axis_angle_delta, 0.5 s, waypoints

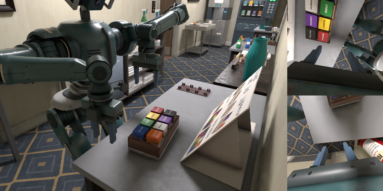R 382 -287 147, 1 0 -100, 99 13 1, 49. L 321 39 195, 1 0 -100, -99 -13 -1, 80. Base. Camera 732 -622 516, -48 76 -44, 84 55 2

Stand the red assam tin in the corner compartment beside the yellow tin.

done
